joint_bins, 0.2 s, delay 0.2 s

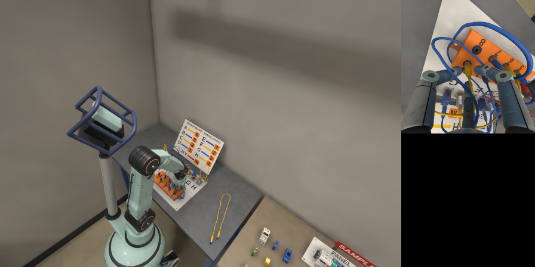R joints -4 -2 139 15 30 -100, 299 61 78, 8 15 -99, -2 99 15, 29, tips 0 -22 146, 20 11 147, -21 13 147. Torso joints 262. Base. Camera -209 -497 1191, 60 48 -64, 67 -74 7

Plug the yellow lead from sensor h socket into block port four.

128 123 125 125 136 131 52 128 128 128 128 128 128 129 127 128 128 128 128 128
